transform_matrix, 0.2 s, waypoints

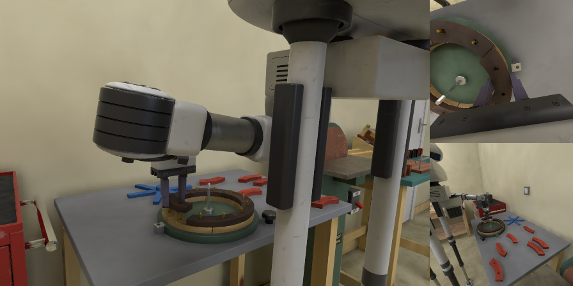R 510 145 81, 0 0 -100, -1 100 0, 37. Base. Camera -143 488 351, 80 -58 -15, -59 -81 3
matrix: -1.000 -0.007 0.001 0.510 -0.007 1.000 -0.001 0.145 -0.001 -0.001 -1.000 0.081; gripper: 0.037
base: 0.000 0.000 0.000

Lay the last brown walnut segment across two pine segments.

matrix: -1.000 -0.007 0.001 0.510 -0.007 1.000 0.000 0.145 -0.001 0.000 -1.000 0.068; gripper: 0.027
